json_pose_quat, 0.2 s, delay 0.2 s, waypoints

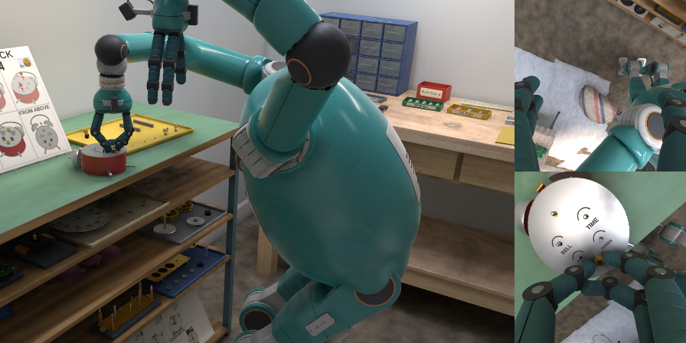R 483 -25 72, 0 0 -100, -91 -42 0, 0, tips 0 -14 146, 12 11 146, -12 -13 126. L 248 362 328, 0 0 -100, 0 -100 0, 126, tips 0 75 145, 12 -74 147, -12 -74 147. Base. Camera 14 1334 559, 8 -93 -36, -99 -11 6
{"right": {"position": [0.483, -0.025, 0.072], "rotation": [0.000, -0.841, 0.541, 0.000], "gripper": 0.000, "thumb": [0.000, -0.014, 0.146], "index": [0.012, 0.011, 0.146], "middle": [-0.012, -0.013, 0.126]}, "left": {"position": [0.248, 0.362, 0.328], "rotation": [0.000, 1.000, 0.000, 0.000], "gripper": 0.126, "thumb": [0.000, 0.075, 0.145], "index": [0.012, -0.074, 0.147], "middle": [-0.012, -0.074, 0.147]}, "base": [0.000, 0.000, 0.000]}

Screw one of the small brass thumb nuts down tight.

{"right": {"rotation": [0.000, -0.840, 0.543, 0.000], "thumb": [0.000, 0.021, 0.123], "index": [0.012, -0.014, 0.131], "middle": [-0.012, -0.014, 0.126]}, "base": [0.000, 0.000, -0.001]}
